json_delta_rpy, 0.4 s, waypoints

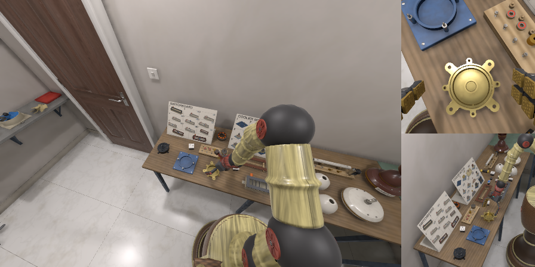R 485 141 96, 29 37 -88, 78 -63 -2, 132. Base. Camera 54 198 958, 64 4 -77, 7 -100 0

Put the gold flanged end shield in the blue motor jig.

{"arm": {"position": {"x": -0.1, "y": 1.7, "z": -29.7}, "rotation": {"roll": -3.4, "pitch": 2.1, "yaw": 2.2}}, "base": {"forward": 0.1, "left": -0.1, "turn_left": 0.0}}
